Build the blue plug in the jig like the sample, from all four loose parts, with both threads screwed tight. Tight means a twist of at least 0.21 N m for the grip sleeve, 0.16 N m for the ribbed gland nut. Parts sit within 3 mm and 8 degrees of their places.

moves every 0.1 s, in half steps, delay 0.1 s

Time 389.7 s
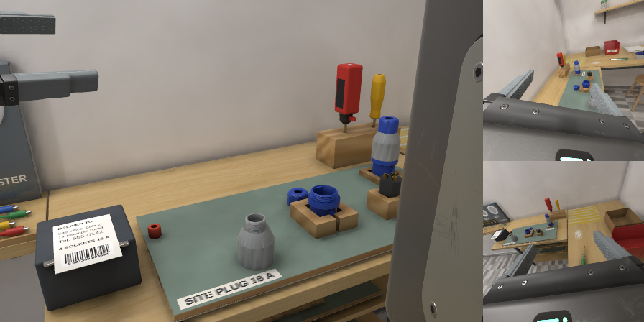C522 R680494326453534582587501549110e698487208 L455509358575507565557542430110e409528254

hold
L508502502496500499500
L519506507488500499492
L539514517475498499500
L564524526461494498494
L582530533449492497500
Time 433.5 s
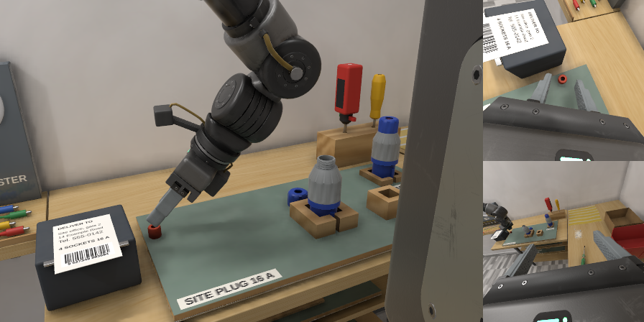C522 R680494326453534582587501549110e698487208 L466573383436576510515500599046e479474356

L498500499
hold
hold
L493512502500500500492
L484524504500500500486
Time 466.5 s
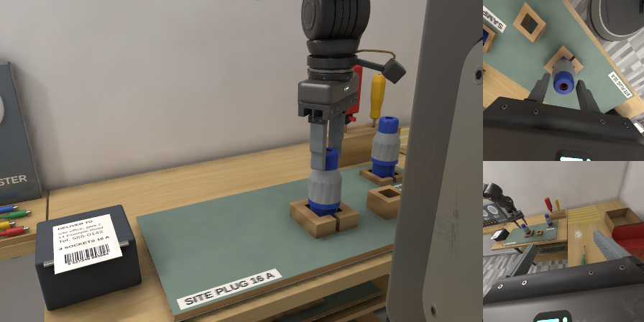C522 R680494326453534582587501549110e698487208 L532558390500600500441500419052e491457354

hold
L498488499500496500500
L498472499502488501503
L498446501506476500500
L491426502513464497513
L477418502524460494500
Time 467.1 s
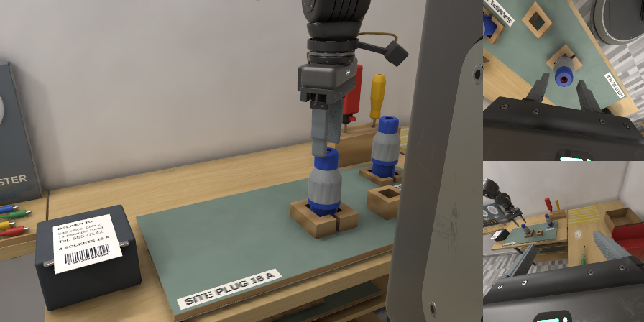C522 R680494326453534582587501549110e698487208 L532550391500600503451503413061e489453353

L460424502533460492510
L444440499536462489500
L434458499537464487505
L426472498537464485500
L424484498538466483500
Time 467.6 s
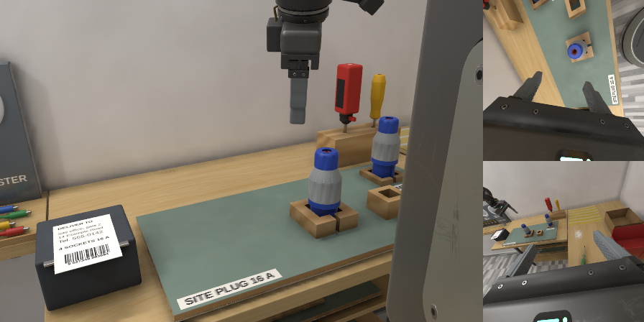C522 R680494326453534582587501549110e698487208 L519534391503594534486534407080e469442346

L422496495534468482500
L425502494528470481500
L441508494519476484500
L462508496511484491500
L484506500
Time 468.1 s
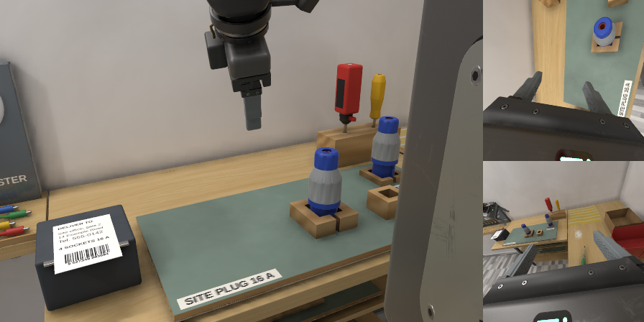C522 R679493326453534582587501549110e698487208 L501533389505582557516556418080e447445338

hold
L500500500500500500500
hold
hold
L500500500
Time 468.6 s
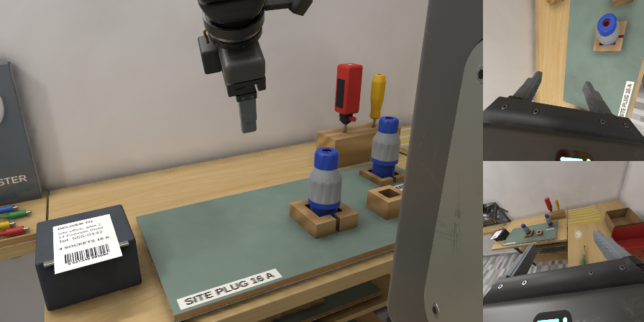C522 R680494326453534582587501549110e698487208 L500534389504581558518556419080e444447338

hold
hold
L501500502
hold
L500500500
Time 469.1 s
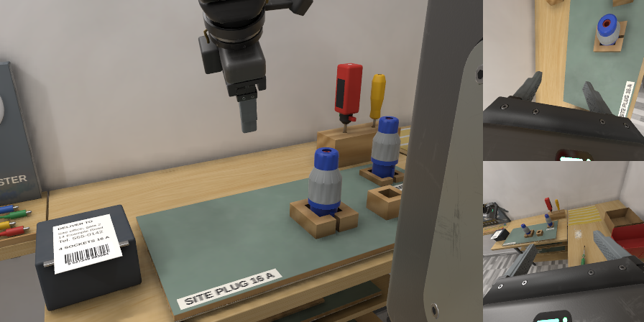C522 R680494326453534582587501549110e698487208 L500534390504581558518556419080e445447338

hold
hold
hold
hold
hold
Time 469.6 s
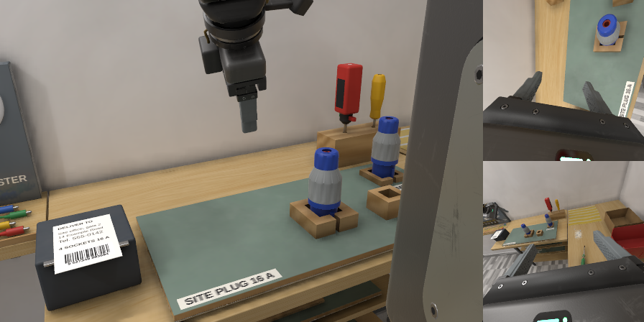C522 R680494326453534582587501549110e698487208 L500534390504581558518556419080e445447338

hold
hold
hold
hold
hold
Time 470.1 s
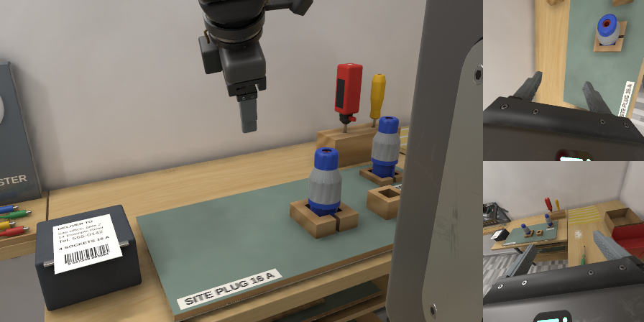C522 R680494326453534582587501549110e698487208 L500534390504581558518556419080e445447338

done
